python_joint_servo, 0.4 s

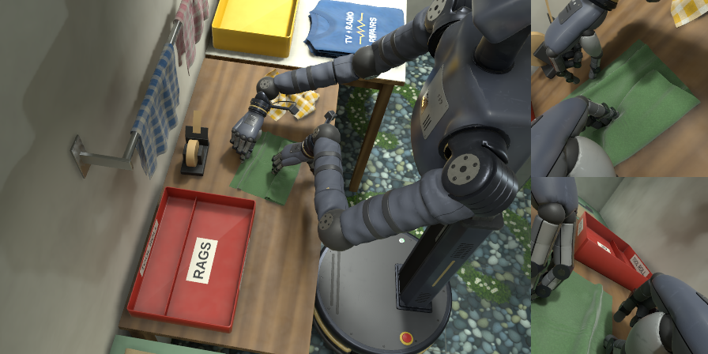R joints 24 22 -27 53 105 -58 -100, 541 -142 802, 16 44 -88, 30 83 47, 8, tips 16 31 124, 15 64 125, 6 44 74, -10 40 66, -22 39 60. L joints 41 3 -93 84 15 -74 77, 380 -116 807, -17 4 -99, -95 25 17, 96, tips 15 12 123, 21 -105 124, 4 -106 125, -12 -107 121, -29 -105 102. Torso joints 825. Base. Camera 427 765 2099, 3 -54 -84, -99 -10 3
right.servo_j([0.415, 0.390, -0.477, 0.922, 1.826, -1.016, -1.742])
right.gripper.move(0.008)
right.move_thumb(0.016, 0.031, 0.124)
right.move_index(0.015, 0.064, 0.125)
right.move_middle(0.006, 0.044, 0.074)
right.move_ring(-0.010, 0.040, 0.066)
right.move_little(-0.022, 0.039, 0.060)
left.servo_j([0.713, 0.047, -1.616, 1.471, 0.255, -1.297, 1.345])
left.gripper.move(0.096)
left.move_thumb(0.015, 0.012, 0.123)
left.move_index(0.021, -0.105, 0.124)
left.move_middle(0.004, -0.106, 0.125)
left.move_ring(-0.012, -0.107, 0.121)
left.move_little(-0.029, -0.105, 0.102)
torso.move(0.825)
base.move(0.000, 0.000, 0.000)

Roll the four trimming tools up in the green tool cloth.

right.servo_j([0.418, 0.378, -0.476, 0.893, 1.829, -1.020, -1.763])
right.gripper.move(0.021)
right.move_thumb(0.015, 0.017, 0.126)
right.move_index(0.016, 0.064, 0.126)
right.move_middle(0.006, 0.043, 0.074)
right.move_little(-0.021, 0.039, 0.060)
left.servo_j([0.705, 0.054, -1.620, 1.487, 0.248, -1.306, 1.353])
left.move_index(0.021, -0.106, 0.124)
left.move_little(-0.028, -0.104, 0.103)
